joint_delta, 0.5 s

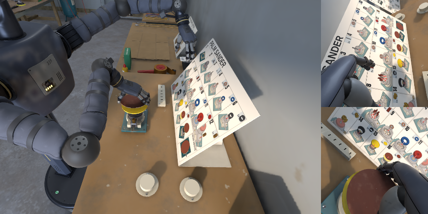R joints 76 7 -81 117 41 -98 80, 418 104 130, 4 1 -100, 94 35 4, 96, tips 15 -23 117, 21 113 120, 4 110 123, -13 110 120, -28 103 103. L joints 121 57 -115 71 128 -68 -41, 601 362 274, 0 0 -100, -64 77 0, 96, tips 15 12 123, 24 -105 124, 7 -107 125, -10 -40 66, -21 -39 59. Torso joints 682. Base. Camera 624 -430 656, -10 70 -70, 98 20 6

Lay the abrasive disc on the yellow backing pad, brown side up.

R487517484538436518531500t499501500i499496502m500498501r500500500l500501499 Lt500500500i500500500m500500500r500500500l500500499 B500500500
